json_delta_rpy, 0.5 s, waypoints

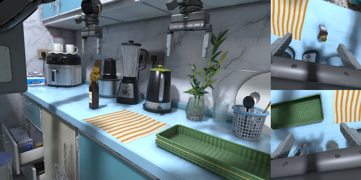R 541 -348 318, 0 0 -100, 0 100 0, 110. L 510 134 316, 0 0 -100, 0 100 0, 110. Camera 9 -601 297, 74 65 -19, 66 -75 5

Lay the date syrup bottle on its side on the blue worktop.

{"right": {"position": {"x": 8.1, "y": 8.5, "z": -21.4}, "rotation": {"roll": 1.6, "pitch": -2.0, "yaw": 8.5}, "grip": 0.87}, "left": {"position": {"x": 7.7, "y": 16.9, "z": -18.9}, "rotation": {"roll": -4.7, "pitch": -4.8, "yaw": -8.9}, "grip": 0.96}}
